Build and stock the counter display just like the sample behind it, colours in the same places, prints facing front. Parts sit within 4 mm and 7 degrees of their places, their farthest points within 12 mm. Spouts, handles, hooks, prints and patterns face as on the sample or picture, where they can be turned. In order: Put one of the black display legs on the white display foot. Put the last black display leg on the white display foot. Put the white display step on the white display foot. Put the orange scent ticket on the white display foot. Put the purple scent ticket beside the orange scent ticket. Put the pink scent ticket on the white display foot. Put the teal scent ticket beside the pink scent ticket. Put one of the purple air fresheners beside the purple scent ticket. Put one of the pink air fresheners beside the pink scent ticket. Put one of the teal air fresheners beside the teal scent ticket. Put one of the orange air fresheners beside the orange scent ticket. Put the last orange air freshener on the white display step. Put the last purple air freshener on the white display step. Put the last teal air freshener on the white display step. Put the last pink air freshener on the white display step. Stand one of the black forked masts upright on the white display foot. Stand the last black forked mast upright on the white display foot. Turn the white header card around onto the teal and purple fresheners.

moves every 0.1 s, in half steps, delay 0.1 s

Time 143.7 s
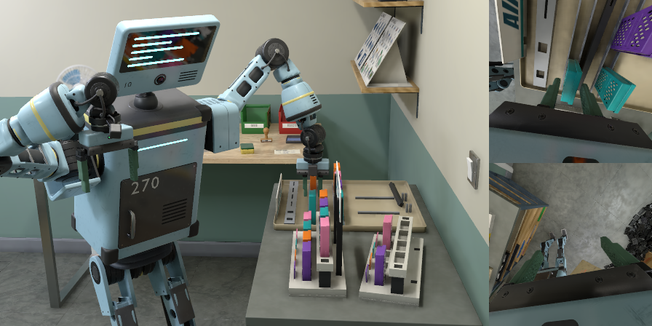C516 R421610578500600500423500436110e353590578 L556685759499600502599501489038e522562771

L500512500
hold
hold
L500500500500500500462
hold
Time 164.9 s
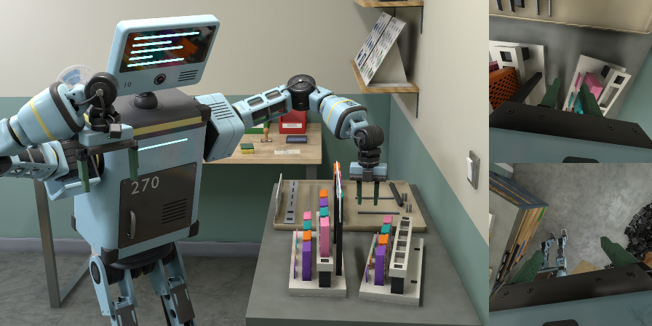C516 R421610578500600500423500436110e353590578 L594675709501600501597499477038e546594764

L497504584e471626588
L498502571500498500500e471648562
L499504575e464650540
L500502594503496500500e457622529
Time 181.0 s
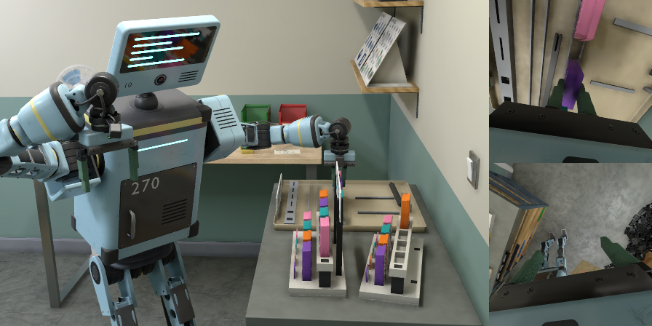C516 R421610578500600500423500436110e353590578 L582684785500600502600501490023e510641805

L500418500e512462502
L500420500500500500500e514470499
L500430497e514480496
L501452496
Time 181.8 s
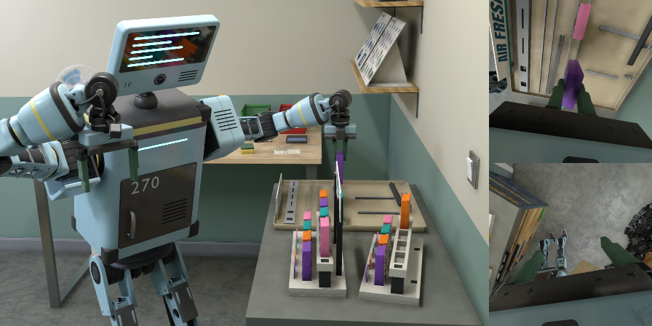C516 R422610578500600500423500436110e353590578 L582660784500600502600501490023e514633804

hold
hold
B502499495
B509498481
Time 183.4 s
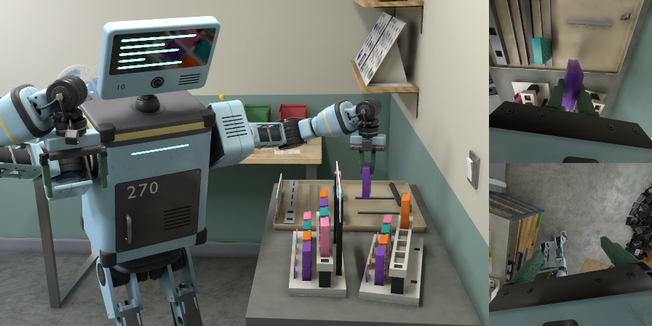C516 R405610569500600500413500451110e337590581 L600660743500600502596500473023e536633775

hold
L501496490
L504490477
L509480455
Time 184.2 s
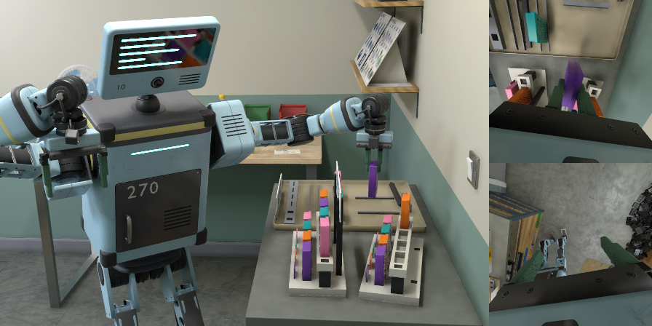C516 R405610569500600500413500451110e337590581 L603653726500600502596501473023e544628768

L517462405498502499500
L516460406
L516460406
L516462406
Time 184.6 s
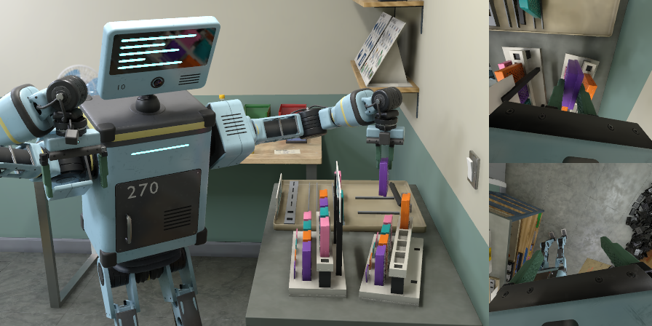C516 R405610569500600500413500451110e337590581 L607645705500600502596500472023e554619756

L517464405
L517466405
L518472408
L514484418
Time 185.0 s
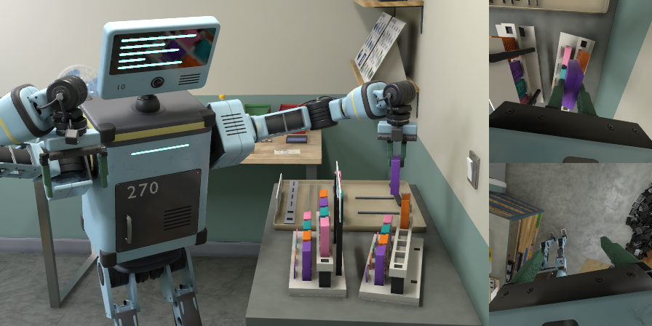C516 R405610569500600500413500451110e337590581 L610638687500600501596500472023e560608739

L511496434
L509516455
L506538471e503490481
L504564485
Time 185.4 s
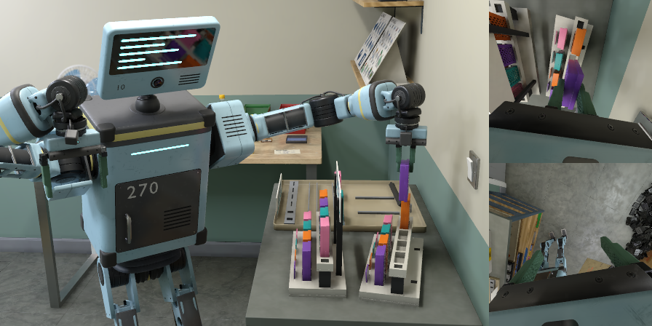C516 R405610569500600500413500451110e337590581 L613637672500600502596500472023e563602726

L500580494
L499588502
L500578500
L500554500
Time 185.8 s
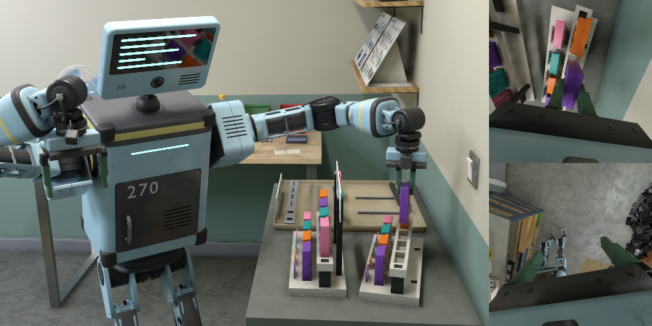C516 R405610569500600500413500451110e337590581 L614656670501600502596500472023e563605727

L500532500
L500514500
hold
hold
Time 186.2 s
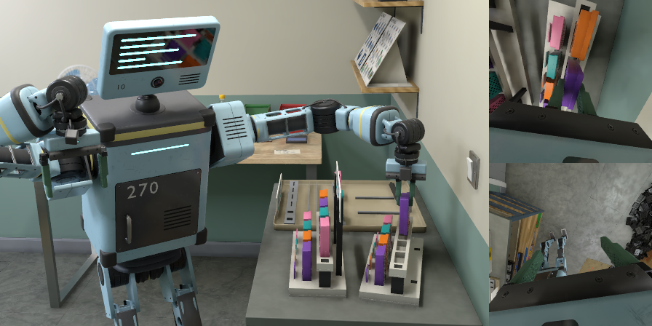C516 R405610569500600500413500451110e337590581 L614662670501600501596500472023e563607728

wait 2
L500500500
L499504502500502500500
L499508502
L500510500
L498512499
L500510500
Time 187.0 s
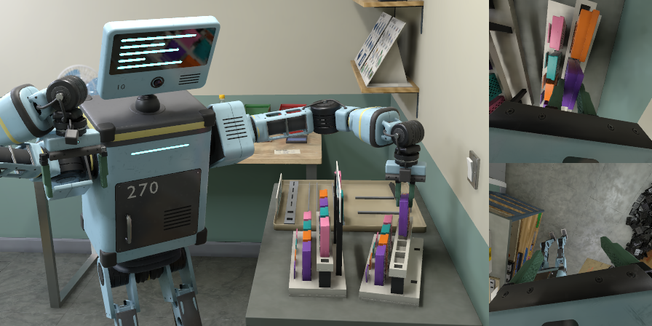C516 R405610569500600500413500451110e337590581 L614663670501600501596500471023e563607728

L500510500
L500510500e501490496
L500510500
L500508500
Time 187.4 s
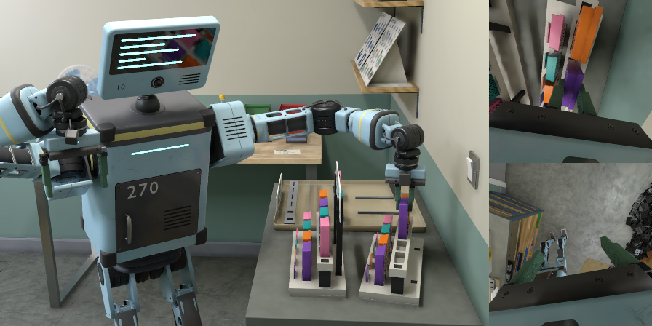C516 R405610569500600500413500451110e337590581 L614666670501600502596500471023e563607728

L500510500
L500510500
L500510500
L500510500
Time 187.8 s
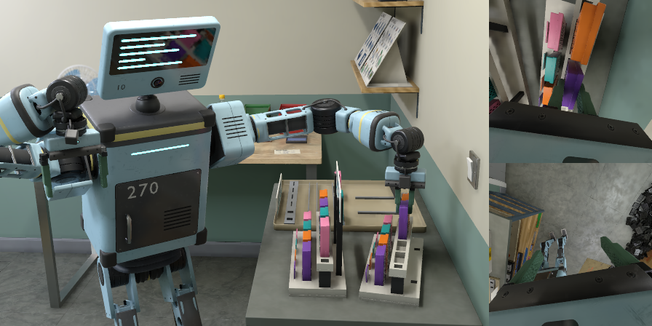C516 R405610569500600500413500451110e337590581 L614668670501600501596500471023e563607728

L500506500
L500502500
hold
hold
L500502500500500500511
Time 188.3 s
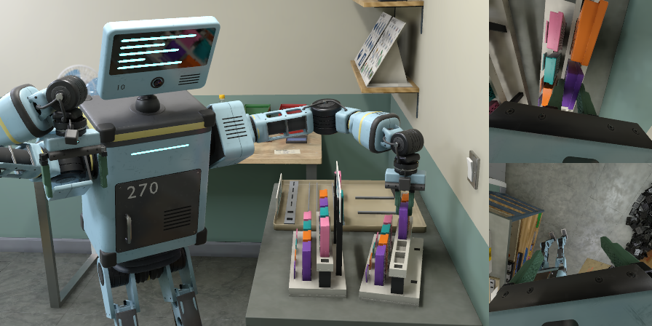C516 R405610569500600500413500451110e337590581 L614670670501600502596500471023e563607727

hold
hold
hold
L500492500500500500504
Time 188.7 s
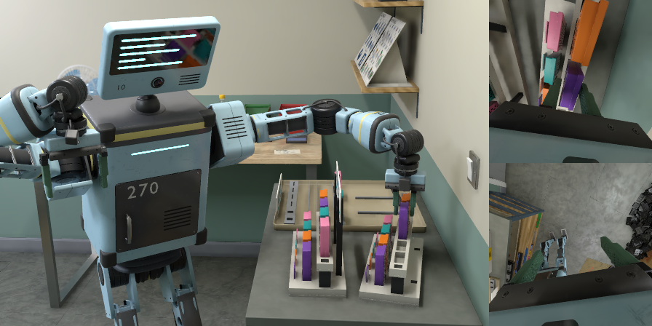C516 R405610569500600500413500451110e337590581 L614670670501600502596500471034e563607727

L500482500
L500466500
L499450502
L495446512
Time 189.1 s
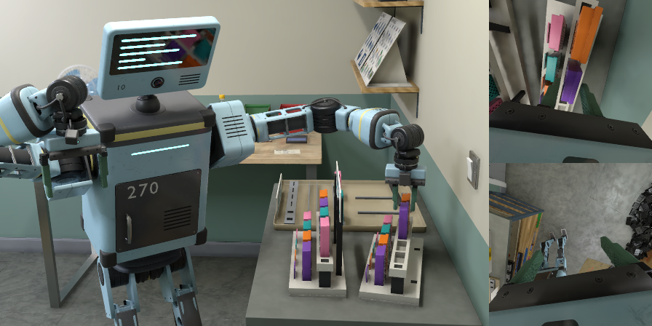C516 R405610569500600500413500451110e337590581 L614665670501600502596500471038e563606728

L491454524500498500500
L484474541500496500500
L478496560500496500500
L471514578500496500500
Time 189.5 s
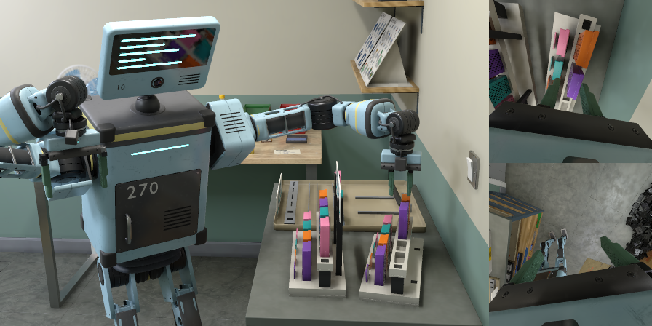C516 R405610569500600500413500451110e337590581 L611656675501600502596499472038e562605734

L467522589500494500500
L464526595502494501500
L463528594502494501500e461572577
L463528594502494501500
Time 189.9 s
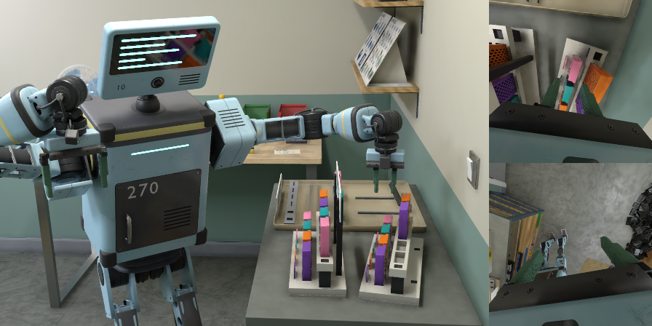C516 R405610569500600500413500451110e337590581 L603661697501600501597499476038e556619752

L463526597502494501500
L463526594499494502500e442548566
L464528595499494502500e436524569
L463528597502494501500e433522564
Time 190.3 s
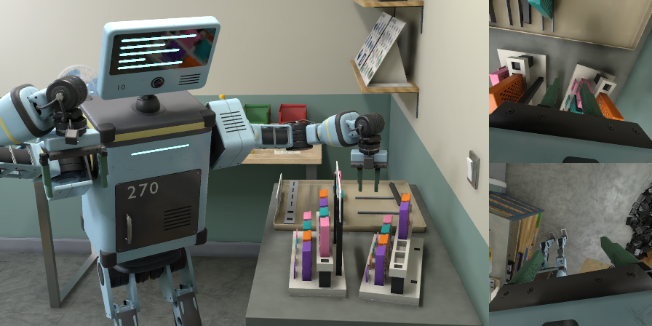C516 R405610569500600500413500451110e337590581 L595667718501600501598500481038e544633767

L463528597502494501500
L464526595500494500500
L463526594500494500500
L464526590502494501500
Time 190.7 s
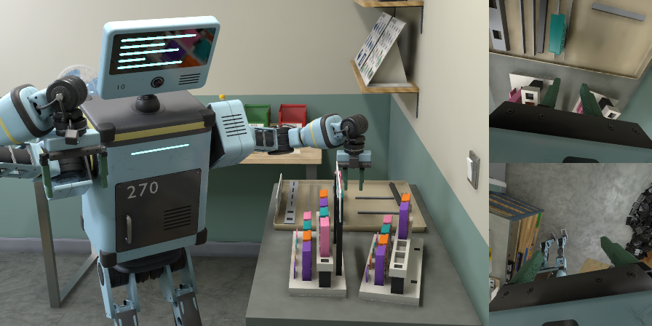C516 R405610569500600500413500451110e337590581 L586673739501600501599500486038e528639780

L469524581502494501500
L476518563
L484512541500498500500
L492506522500498500500
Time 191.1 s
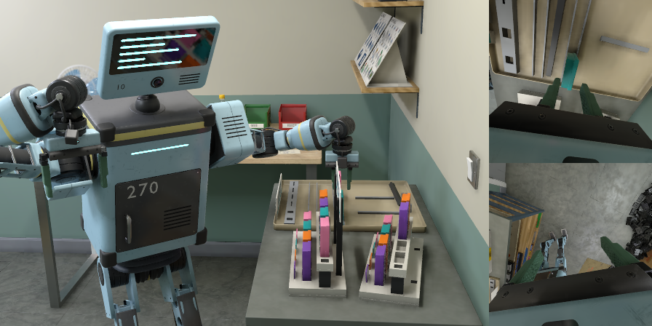C516 R405610569500600500413500451110e337590581 L579678755500600502599500489038e514644786

hold
hold
hold
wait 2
L500512500
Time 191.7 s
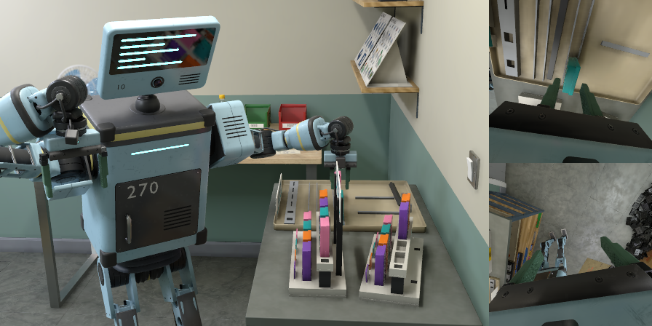C516 R405610569500600500413500451110e337590581 L579678757500600502599500490038e512644787

L502524501
L503536500
L501544498
L500538500
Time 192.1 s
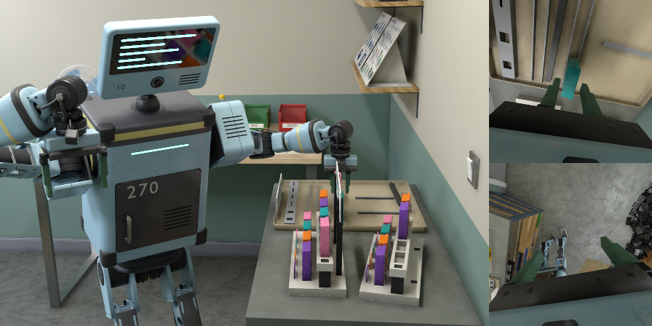C516 R405610569500600500413500451110e337590581 L579683757500600502599500490038e511645787

L500524500
L500512500
hold
hold
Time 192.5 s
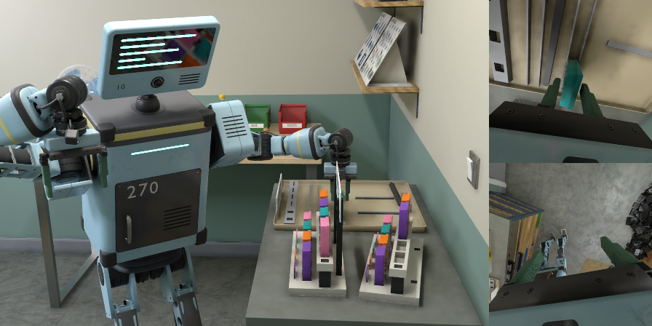C516 R405610569500600500413500451110e337590581 L579689757500600502599500490038e510647787

L500500500500500500462
hold
hold
hold
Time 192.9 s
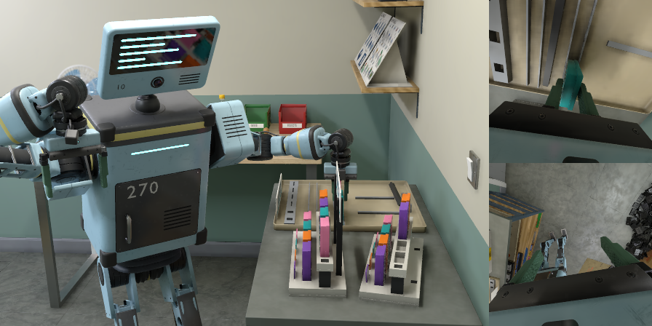C516 R405610569500600500413500451110e337590581 L579689757500600502599500490029e510647787

hold
hold
L500486500
L501472498
L501458496
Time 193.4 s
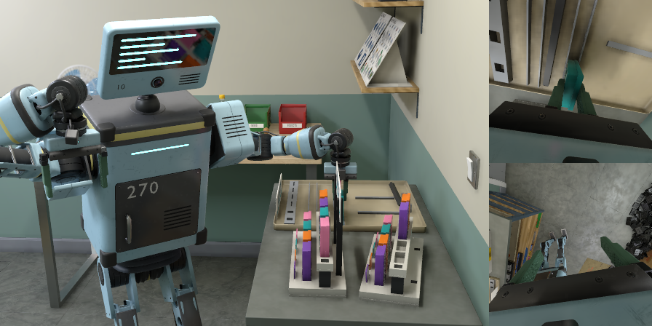C516 R405610569500600500413500451110e337590581 L579688757500600502599500490023e510646787

L502446488
L507448470502502501500
L514456446
L522458424500504500500e559468479
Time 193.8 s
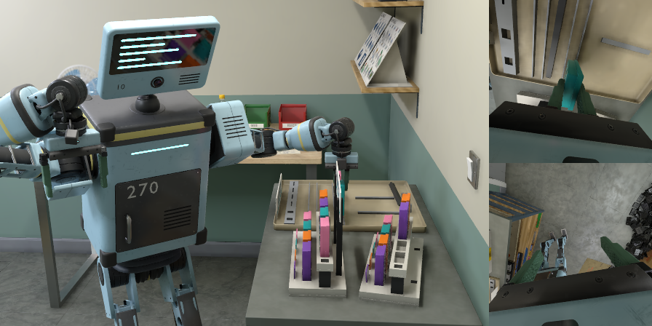C516 R405610569500600500413500451110e337590581 L580678753500600502599500489023e514643786

L523456410500504500500e565458476
L524456403500506500500e570460467
L524456403
L526456404497504500500
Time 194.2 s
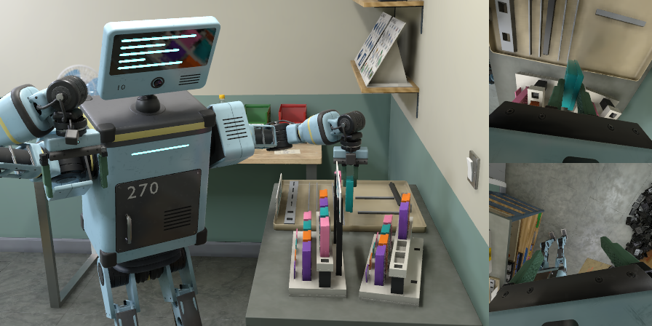C516 R405610569500600500413500451110e337590581 L584669737500600503599501487023e529635781

L526458404499506502500
L526458404500506500500
L524456403498504499500
L524456403498504499500
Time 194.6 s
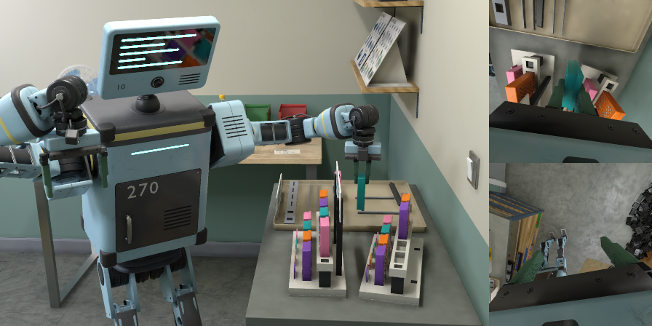C516 R405610569500600500413500451110e337590581 L591659713499600502598501482023e544627768

L526456404500506500500
L526456404500506500500
L526456404498504499500
L524458403498504499500
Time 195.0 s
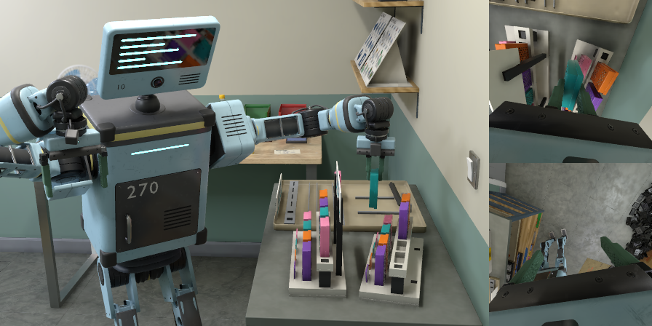C516 R405610569500600500413500451110e337590581 L597649692499600502598501479023e556616752

L524458403498506499500
L526458401500506497500
L526462404501506498500
L522472412500504500500
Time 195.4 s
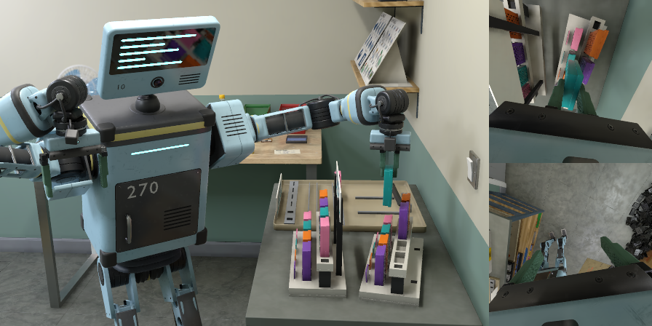C516 R405610569500600500413500451110e337590581 L602641673500600501597501475023e562604732

L520484423498504499500e496456421
L516506443
L511526465
L504558483
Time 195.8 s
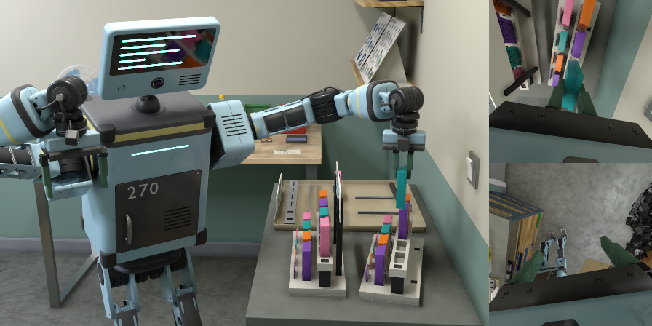C516 R405610569500600500413500451110e337591581 L608637654500600501596500472023e562596714

L502582494
L500590500
L500582500
L499560502
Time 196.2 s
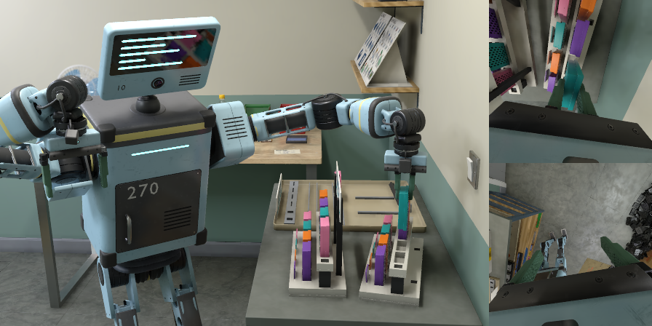C516 R405610569500600500413500451110e337590581 L608650651501600501596500472023e563600713

L499538502e500500500
L500516500
hold
hold
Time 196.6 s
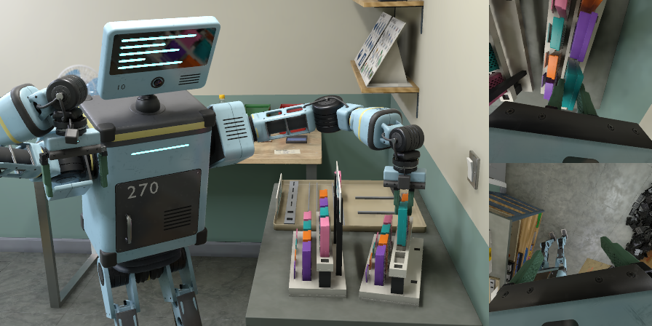C516 R405610569500600499413500451110e337590581 L608662651501600501596499472023e563602714

hold
hold
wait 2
L499500502
hold
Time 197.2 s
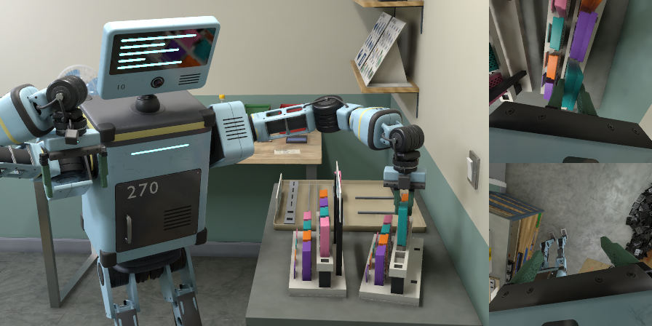C516 R405610569500600500413500451110e337590581 L608662651501600501596500472023e563602714

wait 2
L500502500
L500504500500502500500
L498508499
L498510499
